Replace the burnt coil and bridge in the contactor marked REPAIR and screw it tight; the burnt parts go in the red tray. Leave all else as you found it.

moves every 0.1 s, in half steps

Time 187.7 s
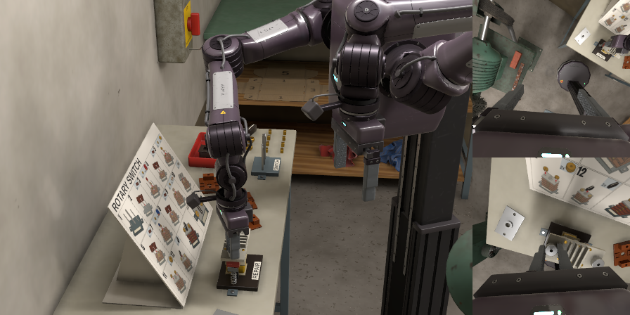C528 R496744587500600500472500596023e492649656 L551659522500600500472500596110e627583534

hold
R501500502500542500500e503506496
R502500504500584500500e502504499
R501498502500500500500e502502499
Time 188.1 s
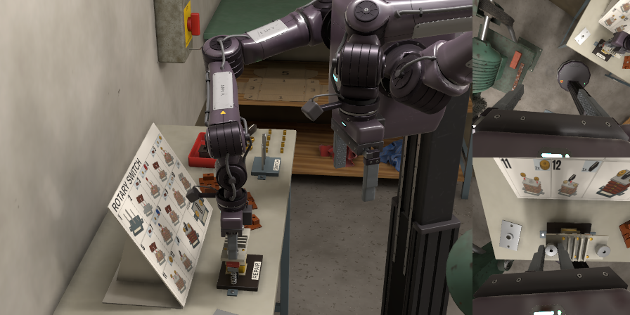C528 R496744587500600500501500600025e492650656 L551659522500600500472500596110e627583534

R501498502e502498495
Re502498495
hold
hold
R502498504500508500500
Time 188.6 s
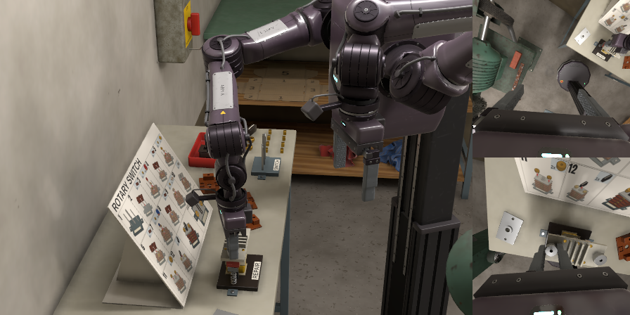C528 R496744587500600500483500599024e492649656 L551659522500600500472500596110e627583534

R502498504500540500500e501498497
R502498504498576501500
R502498504498592501500e500502500
R502498504499596498500e501498497
